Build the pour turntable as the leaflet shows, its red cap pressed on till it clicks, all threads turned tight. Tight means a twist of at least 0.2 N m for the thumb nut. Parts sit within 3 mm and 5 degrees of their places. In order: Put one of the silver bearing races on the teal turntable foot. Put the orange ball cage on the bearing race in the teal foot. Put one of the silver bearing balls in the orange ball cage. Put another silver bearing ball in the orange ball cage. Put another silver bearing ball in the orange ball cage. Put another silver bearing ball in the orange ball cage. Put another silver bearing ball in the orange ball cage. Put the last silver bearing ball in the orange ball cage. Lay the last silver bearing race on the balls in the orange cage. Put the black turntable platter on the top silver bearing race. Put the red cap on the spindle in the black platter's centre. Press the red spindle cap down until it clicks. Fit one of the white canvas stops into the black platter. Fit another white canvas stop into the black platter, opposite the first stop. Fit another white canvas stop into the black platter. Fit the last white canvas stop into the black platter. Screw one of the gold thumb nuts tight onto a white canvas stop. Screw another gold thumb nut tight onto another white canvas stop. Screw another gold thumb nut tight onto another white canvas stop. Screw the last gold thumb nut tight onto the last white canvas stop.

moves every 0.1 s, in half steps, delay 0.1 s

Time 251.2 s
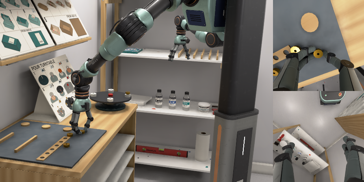C514 R574588834500600500418500443126t500425646i512574647m488574647e617549770 L446639632499600500569500572017t500518645i512485647m488483647e498526603

L503462502m500519492
L506456513
L511456528t500477489m500520492
L519464553
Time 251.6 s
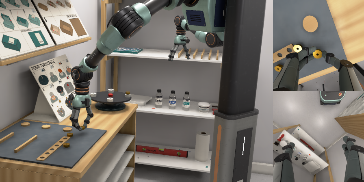C514 R574588834500600500418500443126t500425646i512574647m488574647e617549770 L447632633499600500569500572014t500516644i512486646m488483647e492515602

L528470578
L531474593
L531474596
L532472598
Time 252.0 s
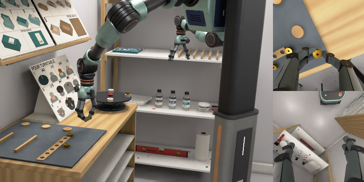C514 R574588834500600500418500443126t500425646i512574647m488574647e617549770 L452627649499600500569500572014t500516644i512486646m488483647e492518603

L532472598
L530474597
L530476597501500498500
L532474598
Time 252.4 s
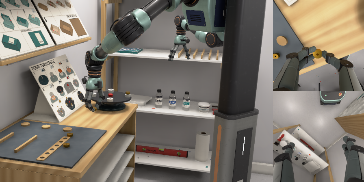C514 R574588834500600500418500443126t500425646i512574647m488574647e617549770 L458622670500600500569500572014t500516644i512486646m488483647e498533609

L534474599
L534476599
L534478599
L534480599
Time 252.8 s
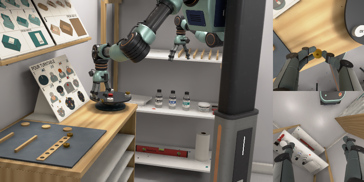C514 R574588834500600500418500443126t500425646i512574647m488574647e617549770 L464617691500600501569499572014t500516644i512486646m488483647e506551625

L533486597
L531492596
L527494584499500502500
L520498563
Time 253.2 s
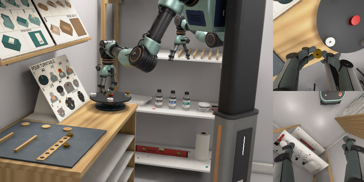C514 R574588834500600500418500443126t500425646i512574647m488574647e617549770 L470615711500600500569499572014t500516644i512486646m488483647e514562646

L513500536
L506500513
hold
hold
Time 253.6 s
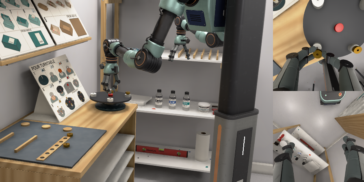C514 R574588834500600500418500443126t500425646i512574647m488574647e617549770 L472615718500600500569500572014t500516644i512486646m488483647e517564652

hold
hold
hold
L501500498
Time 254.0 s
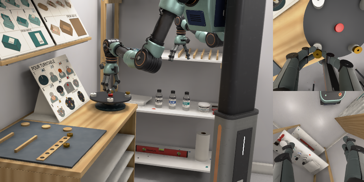C514 R574588834500600500418500443126t500425646i512574647m488574647e617549770 L472615718500600500569500572014t500516644i512486646m488483647e517564652

hold
Lt500478490m500521491
hold
hold
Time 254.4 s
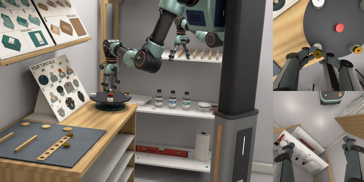C514 R574588834500600500418500443126t500425646i512574647m488574647e617549770 L472615718500600500569500572014t500516644i512486646m488483647e517564652

L499506497
L498514499
L498520499
L500520500
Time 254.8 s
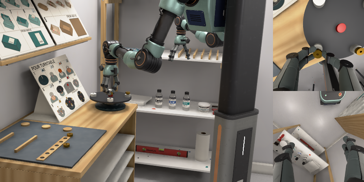C514 R574588834500600500418500443126t500425646i512574647m488574647e617549770 L471618718500600500569500572014t500516644i512486646m488483647e517564653

L501516498
L503510499
hold
hold
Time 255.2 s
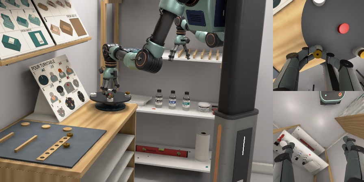C514 R574588834500600500418500443126t500425646i512574647m488574647e617549770 L471621718500600500569500572014t500517645i512487646m488483646e518564653

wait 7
L504498498
L517500499
L536500503
L559498514
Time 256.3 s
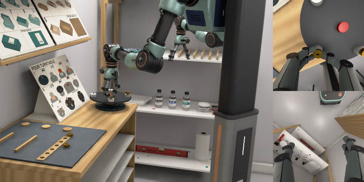C514 R574588834500600500418500443126t500425646i512574647m488574647e617549770 L474621718500600500569500572014t500517645i512487646m488483646e521565653

L576498529
L583498557
L578498580502500501500
L560498606
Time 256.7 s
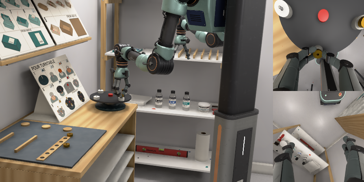C514 R574588834500600500418500443126t500425646i512574647m488574647e617549770 L490621729499600500569500572014t500517645i512487646m488483646e535568663

L532500615
L498498620
L466498610502500501500
L436498595
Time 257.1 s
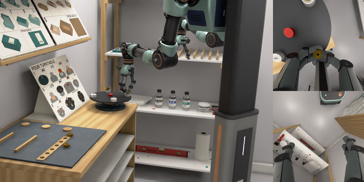C514 R574588834500600500418500443126t500425646i512574647m488574647e617549770 L491621753499600500569501572014t500517645i512487646m488483646e535563685

L413498579
L397498548
L384498522
L379498488
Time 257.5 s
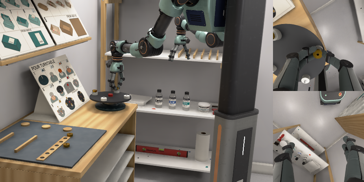C514 R574588834500600500418500443126t500425646i512574647m488574647e617549770 L471621765499600501569500572014t500517645i512487646m488483646e516549699

L387498458
L402498427
L426498406
L452498385
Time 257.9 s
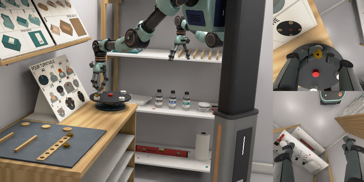C514 R574588834500600500418500443126t500425646i512574647m488574647e617549770 L450621753499600501569500572014t500517645i512487646m488484646e503546694

L481498379
L515500381
L542498390
L572498408
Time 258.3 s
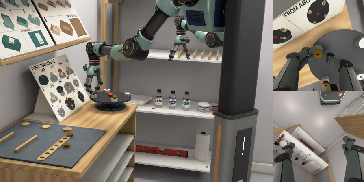C514 R574588834500600500418500443126t500425646i512574647m488574647e617549770 L450621729498600501569500572014t500517645i512487646m488484646e505557669

L594500426t500476489i500516493m500520491
L611500450
L619498480
L622500515
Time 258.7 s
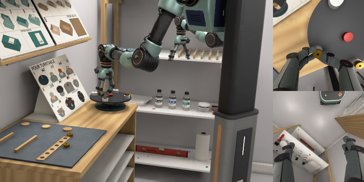C514 R574588834500600500418500443126t500425646i512574647m488574647e617549770 L471621718498600502569500572014t500517645i512487646m488484646e519564652

L613500542
L597498572
L577498593
L545498608
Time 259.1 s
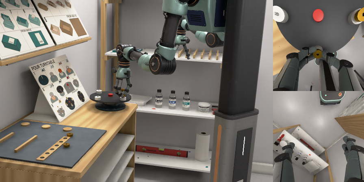C514 R574588834500600500418500443126t500425646i512574647m488574647e617549770 L491621731498600501569500572014t500516645i512487646m488483646e537568665

L519500616
L484498616
L455498606
L426498589
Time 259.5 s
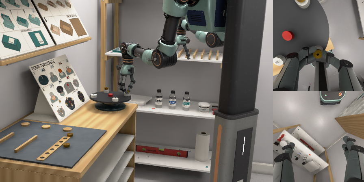C514 R574588834500600500418500443126t500425646i512574647m488574647e617549770 L490622755499600501569501572014t500516645i512487646m488483646e533562687

L406498567
L392498536
L383498509
L385498473
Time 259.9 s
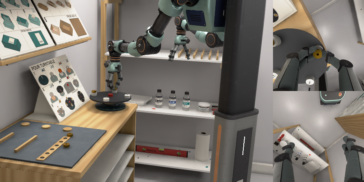C514 R574588834500600500418500443126t500425646i512574647m488574647e617549770 L468622765499600501569500572014t500516645i512487646m488483646e514548700

L393498445
L412498417
L435498398
L466500386
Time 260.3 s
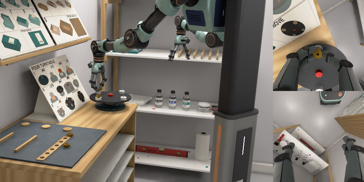C514 R574588834500600500418500443126t500425646i512574647m488574647e617549770 L449622750499600501569500572014t500516645i512487646m488483646e503547692

L493498384
L527498385
L554500395
L581500411
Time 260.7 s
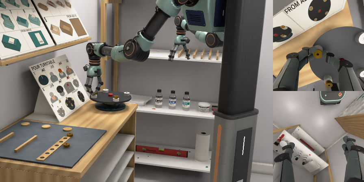C514 R574588834500600500418500443126t500425646i512574647m488574647e617549770 L452622727498600502569500572014t500516645i512487646m488483646e506558667

L602500431
L618500463
L623500492
L620500525
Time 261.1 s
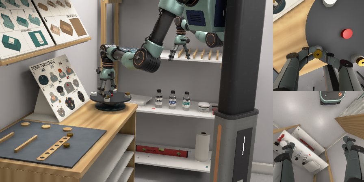C514 R574588834500600500418500443126t500425646i512574647m488574647e617549770 L474622718498600502569500572014t500516645i512487646m488483646e521565652

L607498555
L589498581
L566498600
L535500612
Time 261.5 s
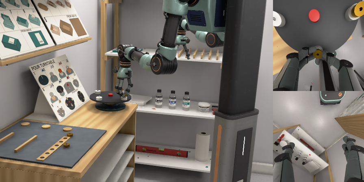C514 R574588834500600500418500443126t500425646i512574647m488574647e617549770 L492622733499600501569500573014t500516645i512487646m488483646e538568667

L507498621
L471498611
L443498603
L418500579
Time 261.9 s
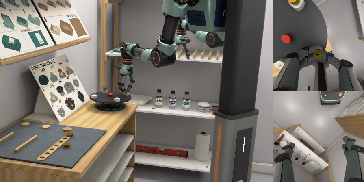C514 R574588834500600500418500443126t500425646i512574647m488574647e617549770 L488622757499600500569501572014t500516645i512487646m488483646e532561689

L400498559
L389498526
L384498498
L391498465
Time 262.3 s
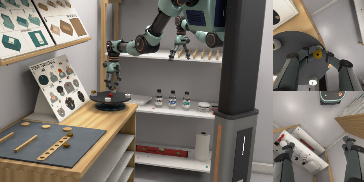C514 R574588834500600500418500443126t500425646i512574647m488574647e617549770 L466622765499600501569500572014t500516645i512487646m488483646e513547700

L397498438
L420500412
L439498391
L473498381
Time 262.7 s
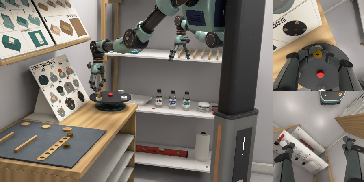C514 R574588834500600500418500443126t500425646i512574647m488574647e617549770 L448622749499600501569500572014t500516645i512487646m488483646e502547690

L503498385
L533500391
L559500398
L585498416
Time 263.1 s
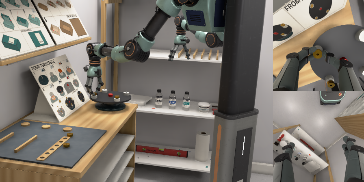C514 R574588834500600500418500443126t500425646i512574647m488574647e617549770 L452622727498600502569500572014t500516645i512487646m488483646e507558666

L608500436
L620500467
L622500499
L619500532
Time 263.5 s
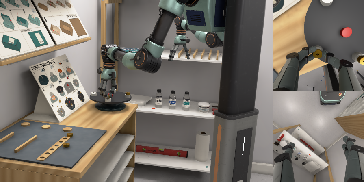C514 R574588834500600500418500443126t500425646i512574647m488574647e617549770 L475622718498600502569500572014t500516645i512487646m488483646e521565652

L608498560
L589498586
L561498604
L537498590
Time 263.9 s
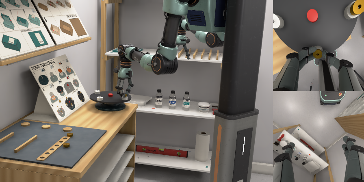C514 R574588834500600500418500443126t500425646i512574647m488574647e617549770 L493622734499600501569500573014t500516645i512487646m488483646e539568668

L515498549
hold
hold
hold
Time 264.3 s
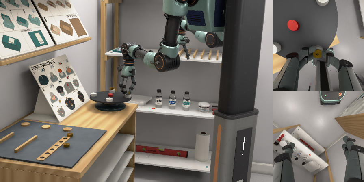C514 R574588834500600500418500443126t500425646i512574647m488574647e617549770 L494622741498600501569500572014t500516645i512486646m488483646e540567674

L493500543
L478500592
L449498609
L425500595
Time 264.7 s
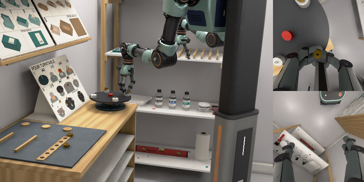C514 R574588834500600500418500443126t500425646i512574647m488574647e617549770 L489622755499600501569500572014t500516645i512486646m488483646e533561688

L405498562
L391496537
L386496504
L384498475
